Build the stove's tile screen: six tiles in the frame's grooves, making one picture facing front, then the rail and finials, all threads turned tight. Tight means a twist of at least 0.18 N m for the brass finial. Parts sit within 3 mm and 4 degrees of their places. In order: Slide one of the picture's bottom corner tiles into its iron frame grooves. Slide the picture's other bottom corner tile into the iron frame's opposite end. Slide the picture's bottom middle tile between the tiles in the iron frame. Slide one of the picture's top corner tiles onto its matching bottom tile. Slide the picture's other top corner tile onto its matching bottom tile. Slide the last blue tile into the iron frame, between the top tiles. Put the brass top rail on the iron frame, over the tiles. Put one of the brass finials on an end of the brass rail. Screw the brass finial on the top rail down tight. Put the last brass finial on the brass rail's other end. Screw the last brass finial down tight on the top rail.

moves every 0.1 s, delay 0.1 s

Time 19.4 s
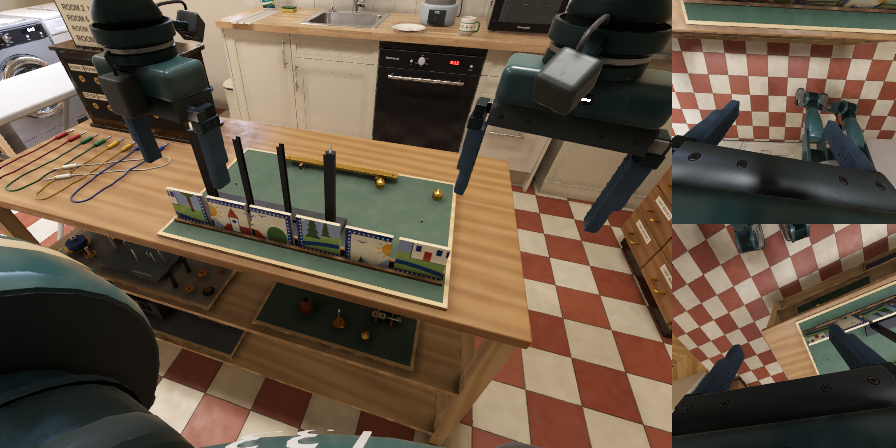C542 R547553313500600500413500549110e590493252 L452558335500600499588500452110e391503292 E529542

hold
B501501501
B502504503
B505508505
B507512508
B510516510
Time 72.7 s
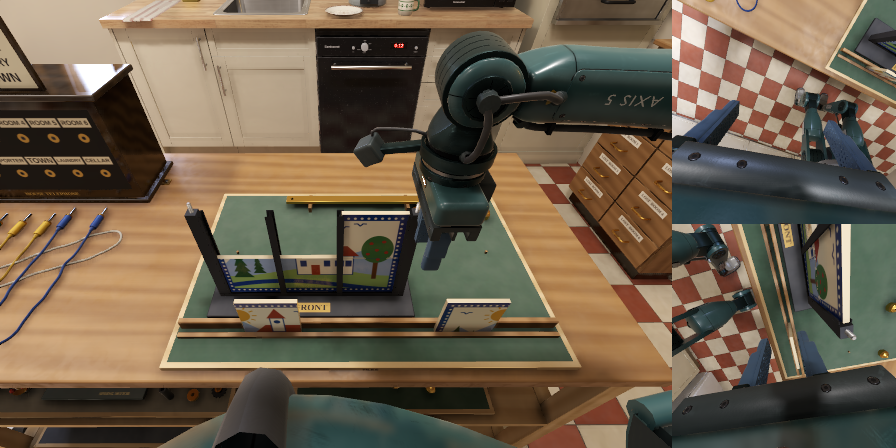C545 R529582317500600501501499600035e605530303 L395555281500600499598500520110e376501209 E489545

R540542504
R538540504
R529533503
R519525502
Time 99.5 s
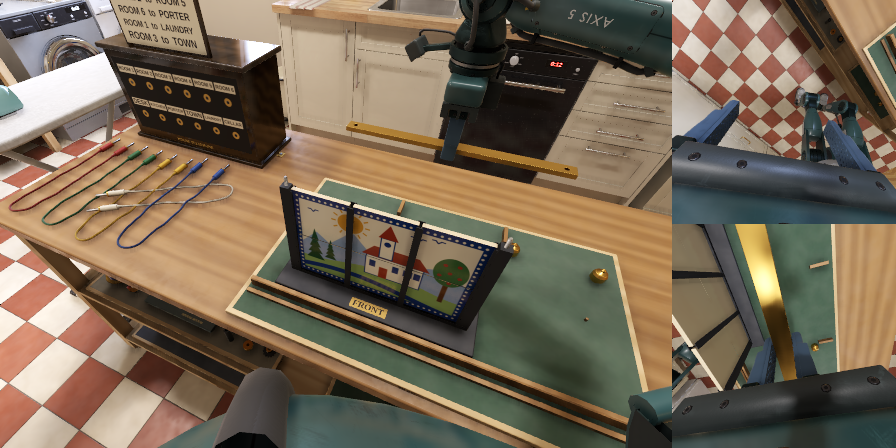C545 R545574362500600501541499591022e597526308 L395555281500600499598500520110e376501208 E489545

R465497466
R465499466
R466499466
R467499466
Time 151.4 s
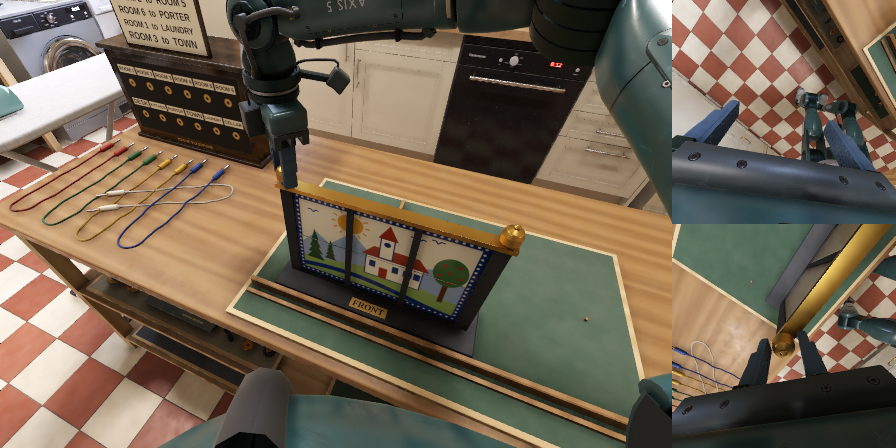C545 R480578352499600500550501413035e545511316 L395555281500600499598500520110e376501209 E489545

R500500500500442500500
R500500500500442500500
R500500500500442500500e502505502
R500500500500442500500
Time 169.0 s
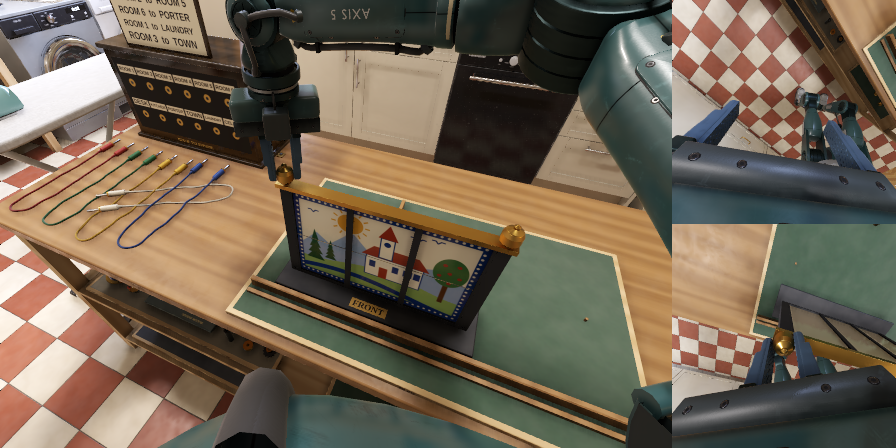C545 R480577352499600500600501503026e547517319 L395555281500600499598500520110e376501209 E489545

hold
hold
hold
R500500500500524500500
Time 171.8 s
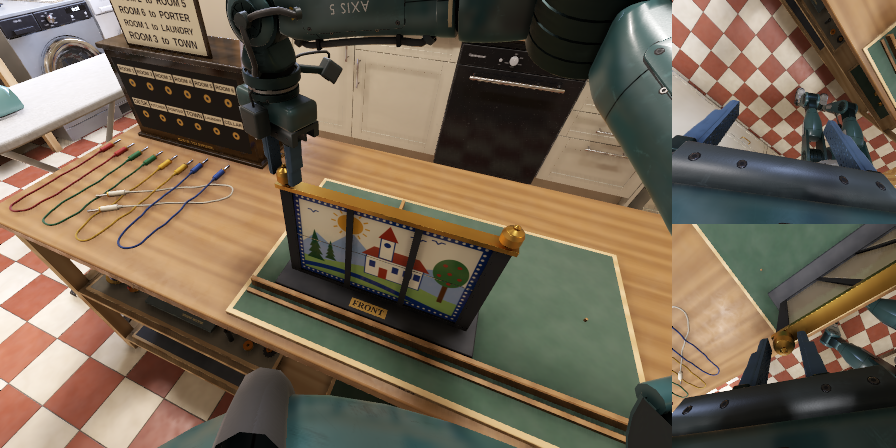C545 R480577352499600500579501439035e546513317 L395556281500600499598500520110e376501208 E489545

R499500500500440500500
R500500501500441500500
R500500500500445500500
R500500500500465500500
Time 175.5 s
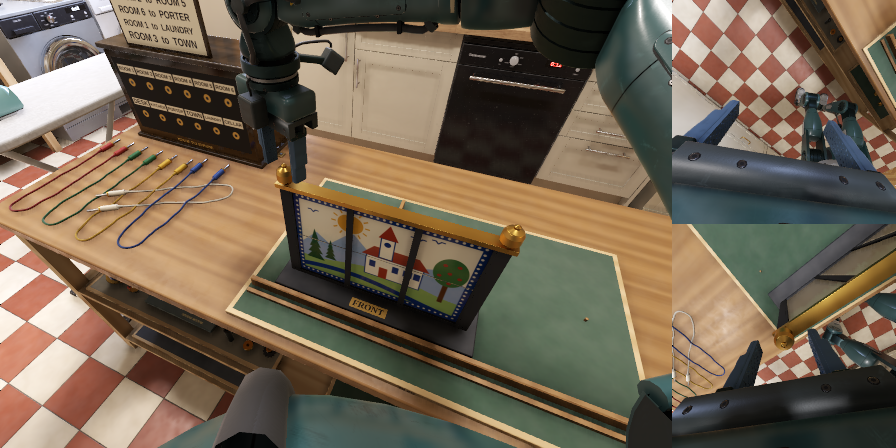C545 R480574352499600500568501427060e546510316 L395555281500600499598500520110e376501208 E489545

R502465489
R503469479
R505476471
R506483468
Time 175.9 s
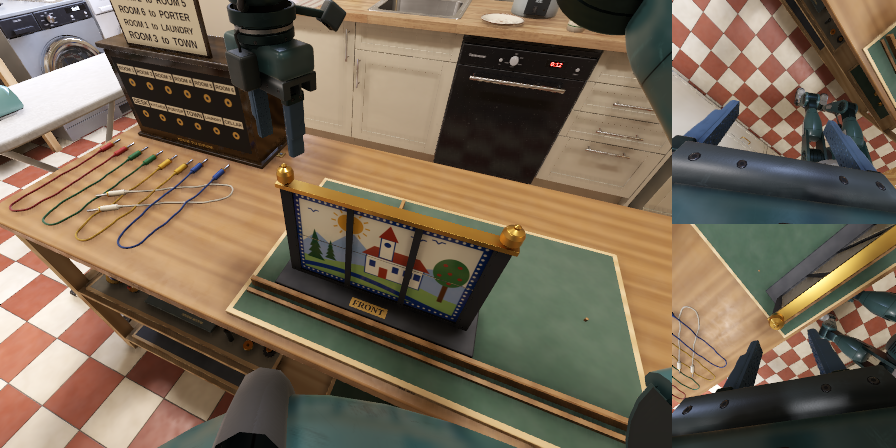C545 R481559347500600500568501427060e548503313 L395555281500600499598500520110e376501208 E489545

R505489472
R504493480
R502497489
hold
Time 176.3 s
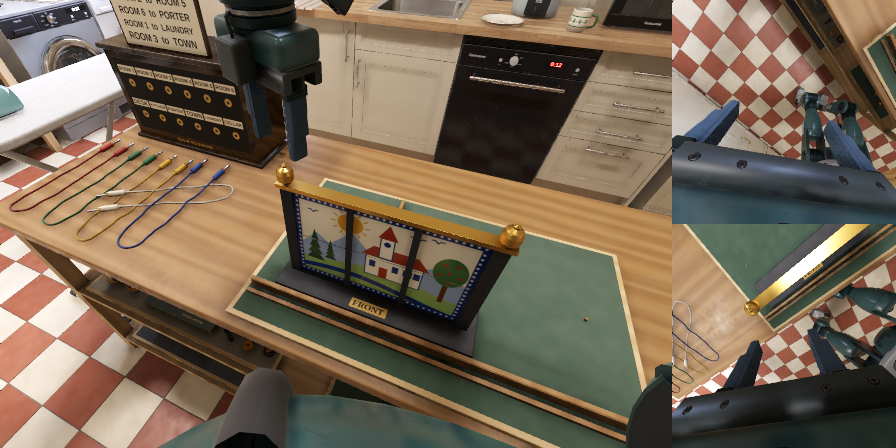C545 R483553336499600501568501427060e553498310 L395555281500600499598500520110e376501209 E489545

hold
hold
hold
hold
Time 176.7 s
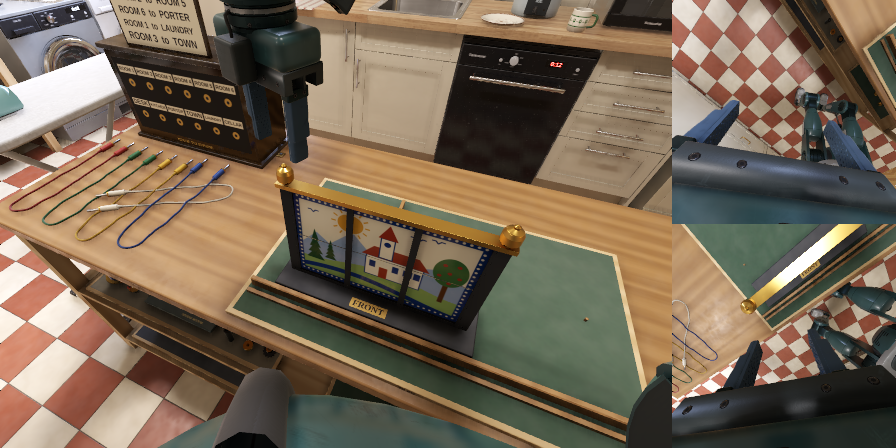C545 R483553335499600500568501427060e554498310 L395555281500600499598500520110e376501208 E489545

hold
hold
hold
hold
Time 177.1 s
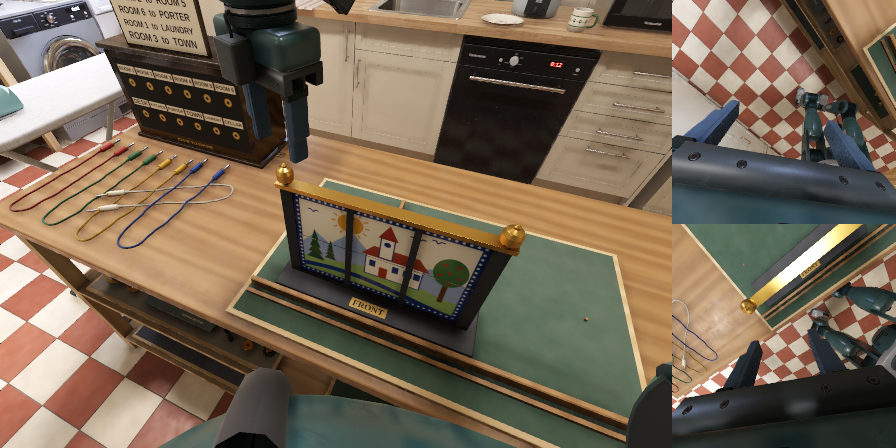C545 R483553335499600500568501427060e554498310 L395555281500600499598500520110e376501208 E489545

done
